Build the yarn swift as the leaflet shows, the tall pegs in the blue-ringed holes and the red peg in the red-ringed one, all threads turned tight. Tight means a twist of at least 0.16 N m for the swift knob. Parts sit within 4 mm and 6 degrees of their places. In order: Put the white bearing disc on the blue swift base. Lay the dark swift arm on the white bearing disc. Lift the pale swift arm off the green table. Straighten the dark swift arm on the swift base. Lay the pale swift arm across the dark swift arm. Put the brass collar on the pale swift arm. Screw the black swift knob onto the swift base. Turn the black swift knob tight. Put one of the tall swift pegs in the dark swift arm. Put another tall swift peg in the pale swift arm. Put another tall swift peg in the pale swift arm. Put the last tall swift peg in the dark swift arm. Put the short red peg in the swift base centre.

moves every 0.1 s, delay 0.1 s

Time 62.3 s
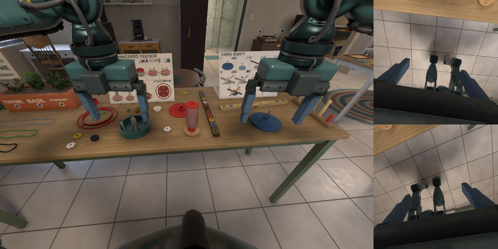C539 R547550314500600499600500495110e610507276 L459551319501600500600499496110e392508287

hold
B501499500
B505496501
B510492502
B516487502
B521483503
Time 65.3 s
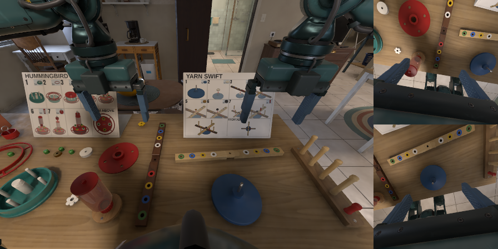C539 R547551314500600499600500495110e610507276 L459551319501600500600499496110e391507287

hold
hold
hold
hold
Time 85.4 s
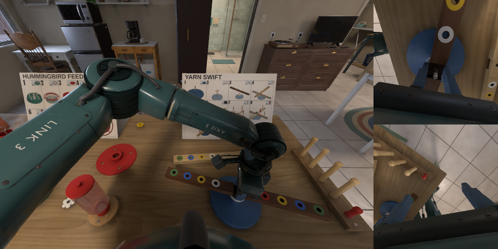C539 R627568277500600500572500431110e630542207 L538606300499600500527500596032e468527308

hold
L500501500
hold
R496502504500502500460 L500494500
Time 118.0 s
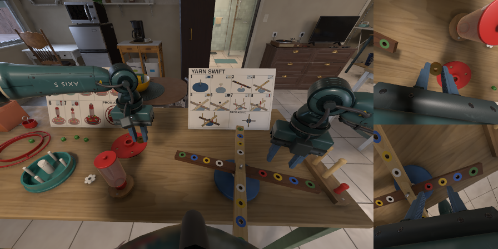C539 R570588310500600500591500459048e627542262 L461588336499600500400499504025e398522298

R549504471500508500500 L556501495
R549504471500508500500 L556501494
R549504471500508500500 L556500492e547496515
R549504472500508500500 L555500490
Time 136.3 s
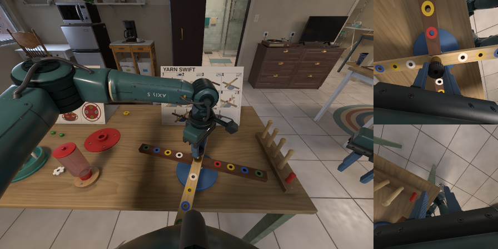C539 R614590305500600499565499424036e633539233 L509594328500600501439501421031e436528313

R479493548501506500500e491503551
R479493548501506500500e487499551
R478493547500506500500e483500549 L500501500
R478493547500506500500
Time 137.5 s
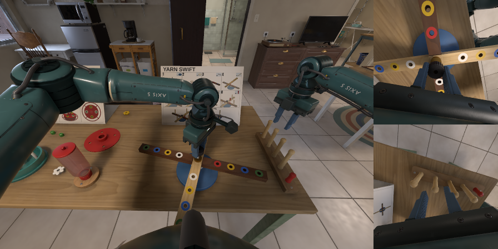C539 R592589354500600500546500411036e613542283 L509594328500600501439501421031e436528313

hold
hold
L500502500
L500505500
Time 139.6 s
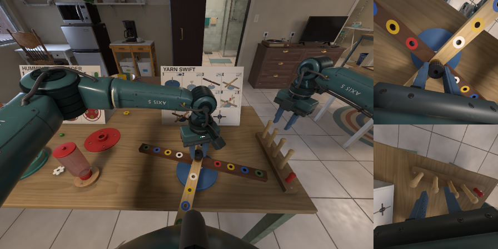C539 R592589354500600500547500412036e614542283 L508599328501600500401501485030e436532314

L500503499499557500500
L500503499499557500500e499502500
L500503499499557500500
L500503500499557500500
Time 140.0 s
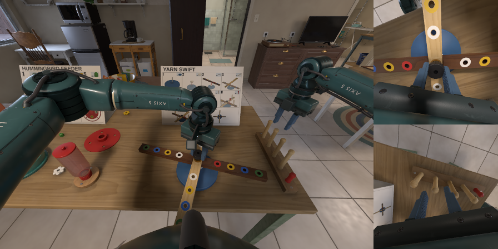C539 R592589354500600500547500412036e614542283 L508599328501600500422500562030e435533314

L500503500499557500500
L499503500499557500500
L499502500499557500500
L499502500499557500500
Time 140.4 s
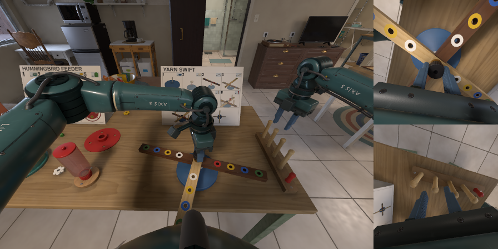C539 R592589354500600500547500412036e614542283 L509599328500600500493500600030e436535314

L499502500499557500500
L499502501499557500500e500501500
L499502501499557500500
L499502501500557500500
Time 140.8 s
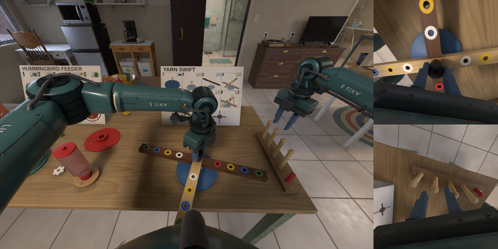C539 R592589354500600500547500412036e614542283 L509599328500600500568500573030e436535314

L500502501500557500500
L500502501499557501500
L500502502500557500500
L500502502500557500500
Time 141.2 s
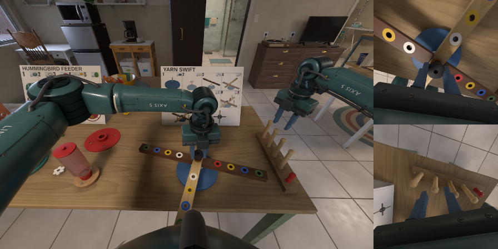C539 R592589354500600500547500412036e614542283 L508599328500600500600500499030e436536314

L500502502500557501500
L500502502500557500500e500500500
L501502502500554500500
L501502502500542501500
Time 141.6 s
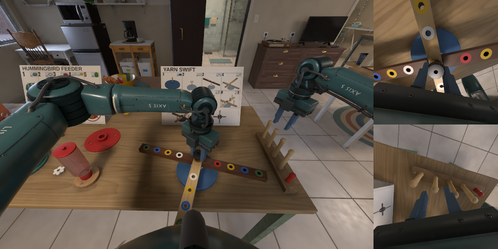C539 R592589354500600500547500412036e614542283 L508599328500600501568500426030e435537314

L501502501500528500500
L501502501500514500500
hold
hold
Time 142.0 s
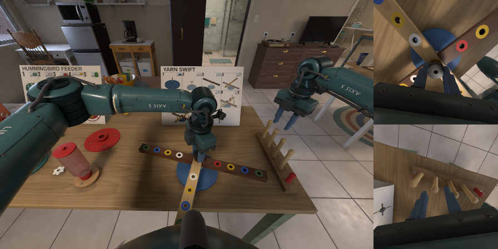C539 R592589354500600500547500412036e614542283 L508600328500600501539501408030e435537314

L501502501500500500513
hold
hold
hold
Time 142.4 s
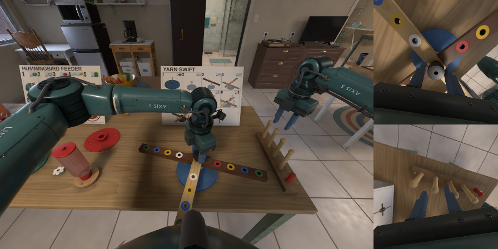C539 R592589354500600500547500412036e614542283 L508600328500600500539500408043e435537314

R500500500 L500499500500499500500
L500498500500492500500
L501498500500482500500
L500498500500466500500
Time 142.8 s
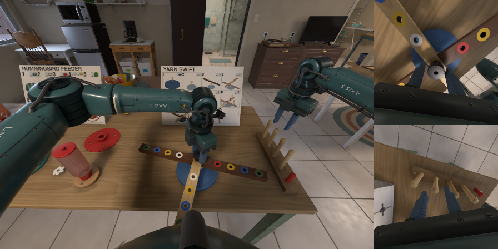C539 R592589354500600500547500412036e614542283 L508600328500600501546500411043e435537314

L500499500500452500500
L500500500500445500500
L500500500500444500500
L500500500500444500500e501496500
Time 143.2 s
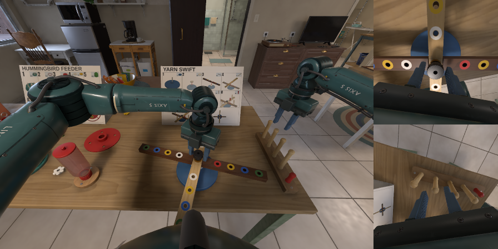C539 R592589354500600500547500412036e614542283 L509599328500600500592500461043e435537314

L500500500500444500500
L500500500500444500500
L500501500500444500500
L499500500500444500500
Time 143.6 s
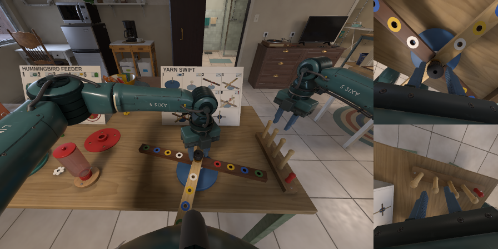C539 R592589354500600500547500412036e614542283 L509600328500600500591500541043e436536314

L500500500500444501500
L500500500500443501500
L500500500501444500500
L500500500501444500500
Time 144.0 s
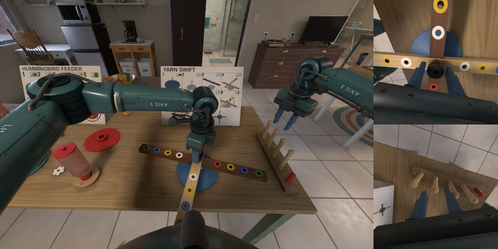C539 R592590354500600500547500412036e614542283 L508600328499600500532500595043e436535314

L500500500500444500500e502496500
L500500500500443500500
L500500500500443500500
L500500500500444500500
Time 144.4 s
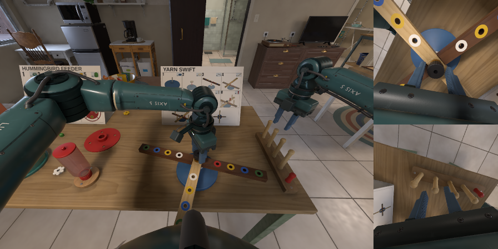C539 R592589354500600500547500412036e614542283 L508599328500600500452500588043e436534314

L500500500500444501500
L500500500500444501500
L500500500500443500500
L500500500500444500500
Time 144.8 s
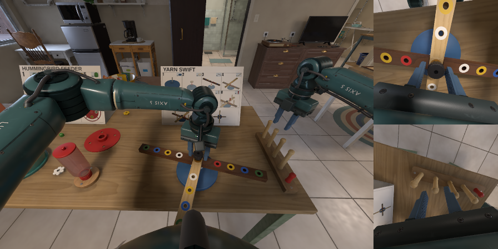C539 R592589354500600500547500412036e614542283 L509599328500600499403500525043e436533314

L500500500500444501500e500492499
L500500500500444501500
L500500500501446500500
L500500500500458500500
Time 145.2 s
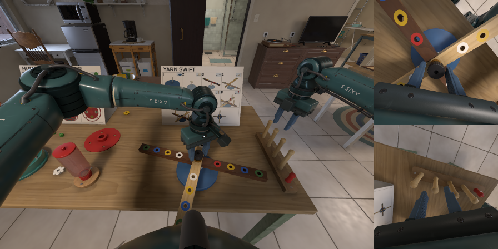C539 R592589354500600500547500412036e614542283 L509599328500600500416500446043e436531313

L499500500500473500500
L500500500500487500500
hold
hold
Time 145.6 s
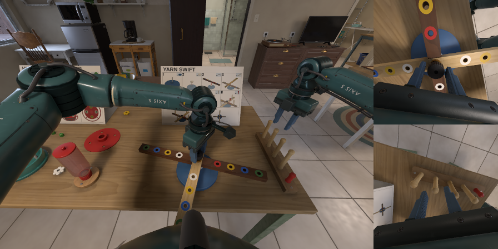C539 R592589354500600500547500412036e614542283 L508599328501600500439500421043e436530313

L500500500500500500460
L500500500500500500460
L500500500500500500460
hold
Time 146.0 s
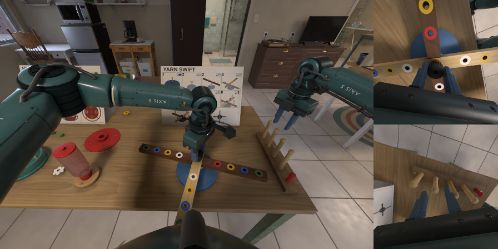C539 R592589354500600500547500412036e614542283 L508599328501600500439500421033e436530313

L500500500500502500500
L500500500500508500500
L500500500500518500500
L500500500500533500500
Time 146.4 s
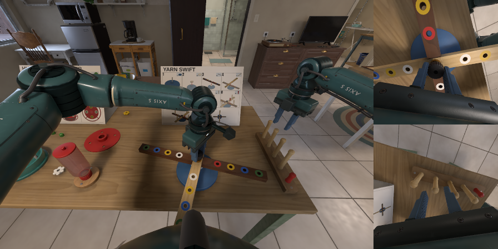C539 R592589354500600500547500412036e614542283 L508599328501600500433500426032e436530313

L500500500500546500500
L500500500500552500500
L500500500500553500500
L500500500500554500500
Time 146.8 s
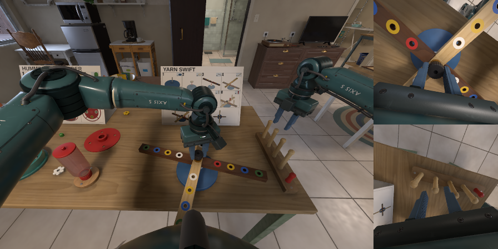C539 R592589354500600500547500412036e614542283 L508599328500600500402500483032e436532313

L500500500500554500500
L500500500499554500500
L500500500499554500500
L500500500500554500500
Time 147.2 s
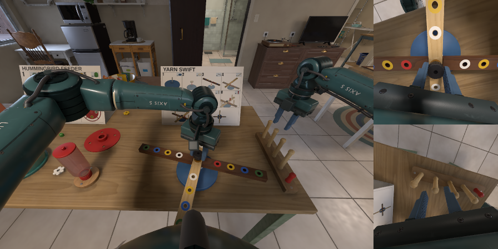C539 R592589354500600500547500412036e614542283 L508599328499600500418500558032e436533314

L500500500500553499500
L500500500499553499500
L500500500499554500500e501499500
L500500500499554500500
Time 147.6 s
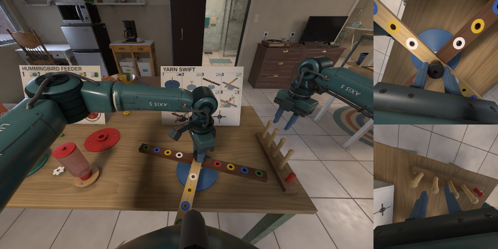C539 R592589354500600500547500412036e614542283 L508599328500600500482500598032e436535314

L500500500499554500500
L500500500499554500500
L500500501499554500500
L500500501499553500500
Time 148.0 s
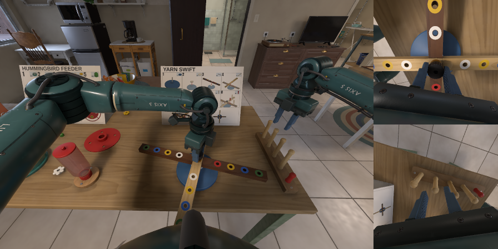C539 R592589354500600500547500412036e614542283 L508599328500600501558499582032e436535314

L500500501499553500500
L500499501499553500500
L500499501500554500500
L500499501500554500500
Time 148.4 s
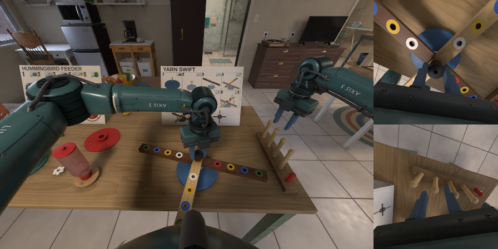C539 R592589354500600500547500412036e614542283 L508599328500600500598500518032e435536314

L501499501500554500500e501498500
L501499501500553500500
L501499501500551500500
L501499501500540500500
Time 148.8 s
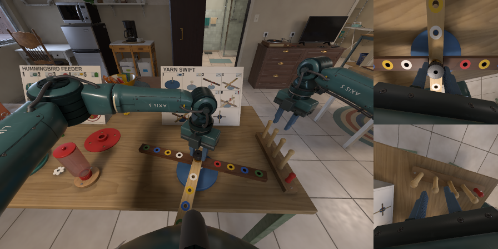C539 R592589354500600500547500412036e614542283 L508600328500600500582500443032e435536314

L501499501500527500500
L501499501500513500500
hold
hold
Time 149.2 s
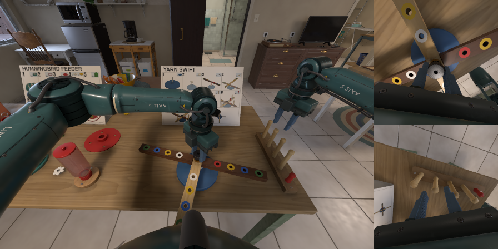C539 R592589354500600500547500412036e614542283 L508600328500600500559500419032e435537314

L501499501500500500512
hold
hold
L500500499
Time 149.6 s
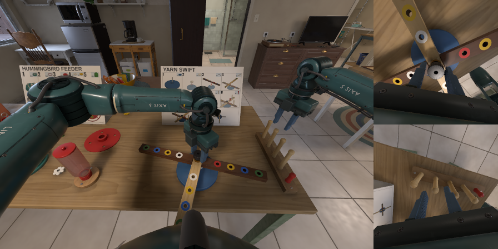C539 R592589354500600500547500412036e614542283 L508599328500600500559500419044e435537314

L500500499500498500500
L500501500500492500500
L500501500500482500500
L500501500500467500500
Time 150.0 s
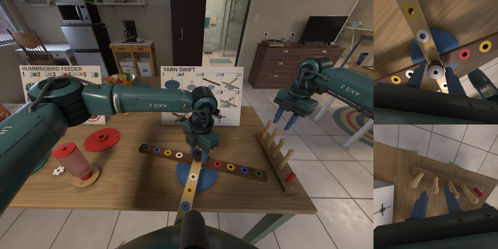C539 R592589354500600500547500412036e614542283 L509600328500600500565500424044e435537314

L500500500500454500500
L500500500500449500500
L500500500500447500500
L500500500500447500500
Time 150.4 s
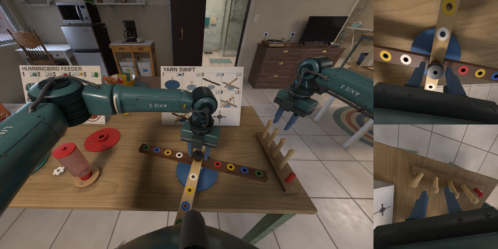C539 R592589354500600500547500412036e614542283 L508600328500600500598500480044e435537314

L500500500500446500500e502494500
L500500500500447500500
L500500500500447500500
L499500500500447501500
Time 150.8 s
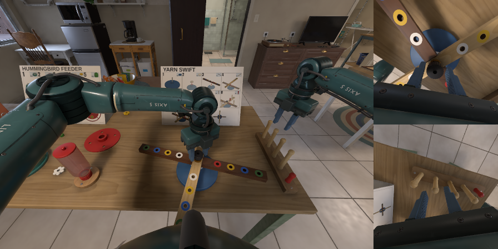C539 R592589354500600500547500412036e614542283 L509600328500600500584500555044e436535314

L499500500500447501500
L500500500500447500500
L500500500501446500500
L500500500501446500500
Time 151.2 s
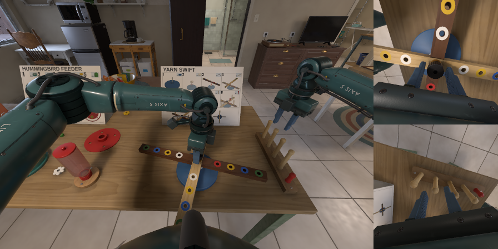C539 R592589354500600500547500412036e614542283 L508600328500600500521500598044e436535314

L500500500500447500500
L500500500500447500500
L500500500500447500500
L500500500500447500500
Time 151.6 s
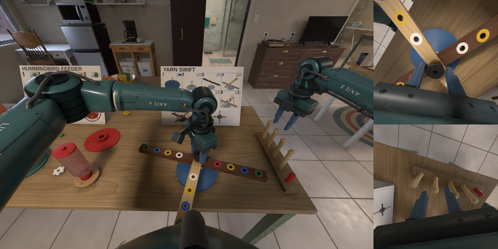C539 R592589354500600500547500412036e614542283 L508600328500600500446500584044e436534314

L500500500500447501500
L500500500500447501500
L500500500500447500500
L500500500500447500500
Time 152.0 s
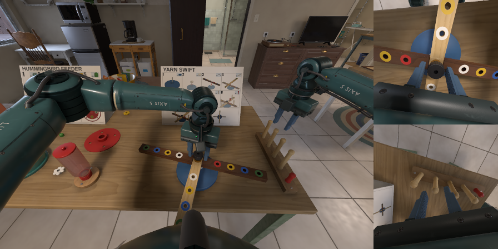C539 R592589354500600500547500412036e614542283 L508600328500600499403500522044e436534314

L500500500500447501500e500492499
L501500500500446501500
L500500500501449500500
L500500500501460500500
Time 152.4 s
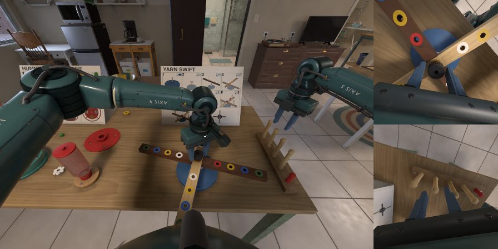C539 R592589354500600500547500412036e614542283 L509600328500600500415500447044e436531313

L500500500500474500500
L500500499499487500500
hold
L500500500
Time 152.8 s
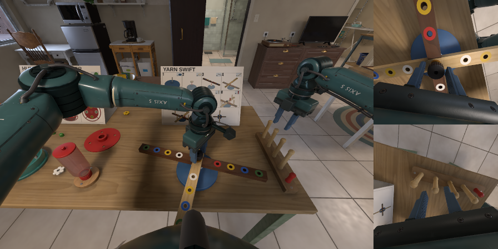C539 R592589354500600500547500412036e614542283 L508600328501600500437500422044e436530313

L500500500500500500460
L500500500500500500460
L500500500500500500461
hold
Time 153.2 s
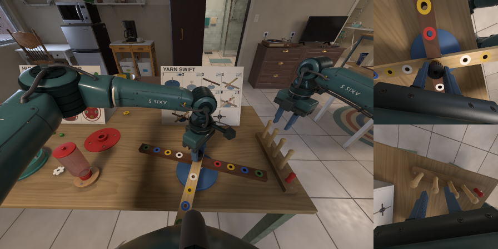C539 R592589354500600500547500412036e614542283 L508600328501600500437500422031e436530313

L500500501500502500500
L500500501500509500500
L500500501500518500500
L500500501500532500500
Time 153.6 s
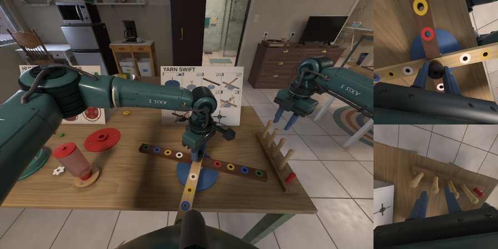C539 R592589354500600500547500412036e614542283 L508600328500600499430500428031e436531313

L500500501500545500500
L500500501500552500500
L500500501500554499500
L500500501500554499500
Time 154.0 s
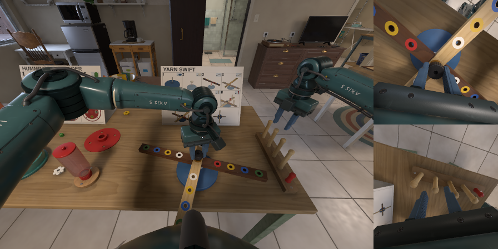C539 R592589354500600500547500412036e614542283 L508600328500600500401500485031e436532314

L500500501500554500500
L501500501500554500500
L501500501500554499500
L501500501499553499500
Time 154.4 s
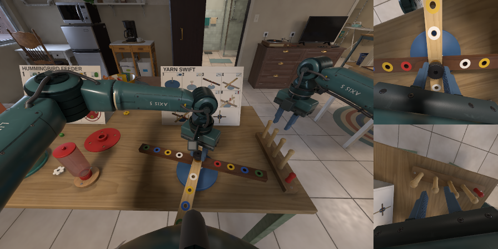C539 R592589354500600500547500412036e614542283 L508600328499600500420500560031e436534314

L501499501499553500500
L501499501500554499500e500499500
L501499501499554499500
L501499501499554499500
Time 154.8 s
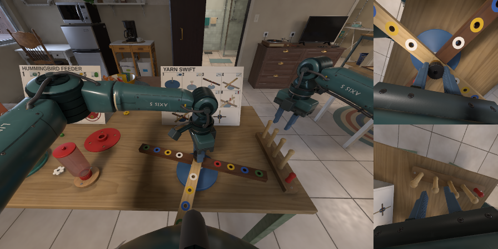C539 R592589354500600500547500412036e614542283 L508600328499600500486500599031e436534314

L501499500499553499500
L501499500499553499500
L501499500499554499500
L501499500499554500500
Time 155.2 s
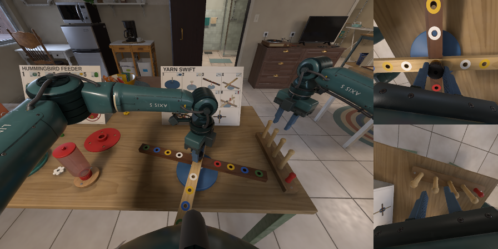C539 R592589354500600500547500412036e614542283 L508600328499600501559500580030e436535314

L501499500499553500500
L501499500498554500500
L501499500498554500500
L501499500499554500500e501498500
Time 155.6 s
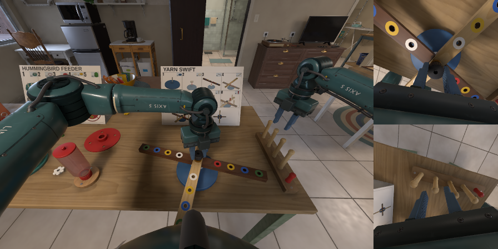C539 R592589354500600500547500412036e614542283 L508600328500600501599500515031e435536314

L501499500499553500500
L501499500499554500500
L501499500500551500500
L500499500500540500500
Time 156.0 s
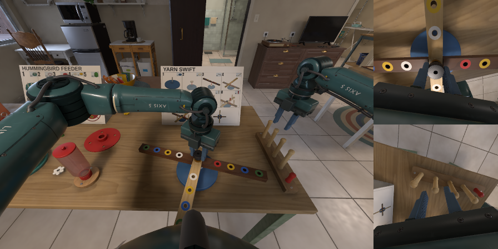C539 R592589354500600500547500412036e614542283 L508600328501600501581500441030e435536314

L500499500500527500500
L500499500500513500500
hold
hold
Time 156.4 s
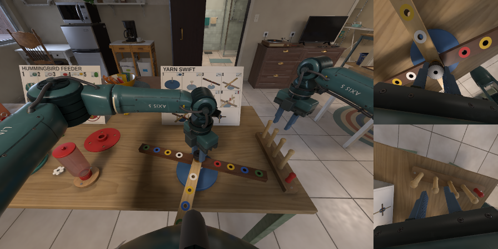C539 R592589354500600500547500412036e614542283 L508600328501600500557500418030e435537314

hold
hold
L500498500
hold
hold
L500498500500500500513
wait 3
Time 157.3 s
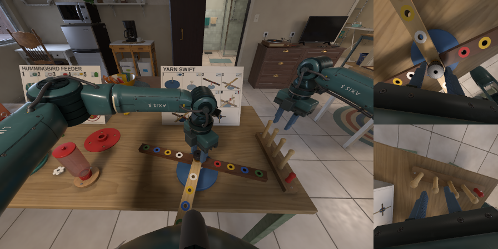C539 R592589354500600500547500412036e614542283 L508599328501600501557500418043e435537314

L500501499500496501500
L500501499500488501500
L500501500500475500500
L500501500500460500500
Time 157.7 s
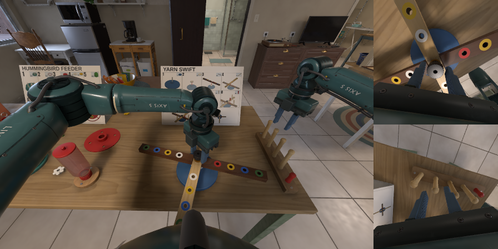C539 R592589354500600500547500412036e614542283 L508599328500600500563500422043e435537314

L500500500500451500500
L500500500500448500500
L500500500500447500500
L500500500500446500500
